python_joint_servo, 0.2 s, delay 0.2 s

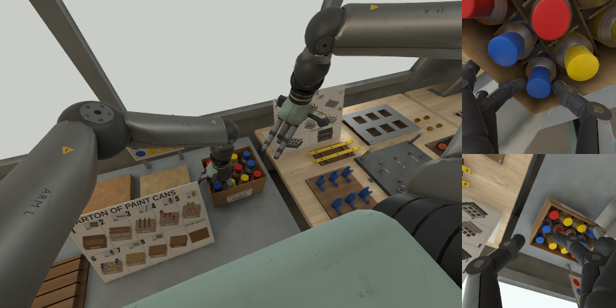R joints 134 60 -129 121 -80 18 25, 443 -339 375, 0 0 -100, -50 87 0, 37, tips 0 -28 145, 23 102 129, 0 26 147, -23 100 132. L joints 91 -15 -121 74 -67 9 -131, 464 -91 149, 0 12 -99, -66 -75 -9, 33, tips 0 27 145, 23 -81 143, 0 -24 146, -23 -79 144. Torso joints 864. Base. Camera 125 -29 803, 57 -20 -79, -34 -94 0
right.servo_j([2.341, 1.043, -2.252, 2.106, -1.393, 0.312, 0.439])
right.gripper.move(0.037)
right.move_thumb(0.000, -0.028, 0.145)
right.move_index(0.023, 0.102, 0.129)
right.move_middle(0.000, 0.026, 0.147)
right.move_ring(-0.023, 0.100, 0.132)
left.servo_j([1.597, -0.266, -2.109, 1.292, -1.171, 0.165, -2.284])
left.gripper.move(0.033)
left.move_thumb(0.000, 0.027, 0.145)
left.move_index(0.023, -0.081, 0.143)
left.move_middle(0.000, -0.024, 0.146)
left.move_ring(-0.023, -0.079, 0.144)
torso.move(0.864)
base.move(0.000, 0.000, 0.000)

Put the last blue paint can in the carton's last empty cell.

right.move_index(0.023, 0.103, 0.129)
right.move_middle(0.000, 0.026, 0.146)
right.move_ring(-0.023, 0.103, 0.128)
left.servo_j([1.619, -0.256, -2.092, 1.312, -1.182, 0.175, -2.279])
left.gripper.move(0.038)
left.move_index(0.023, -0.080, 0.144)
left.move_middle(0.000, -0.029, 0.147)
left.move_ring(-0.023, -0.080, 0.144)
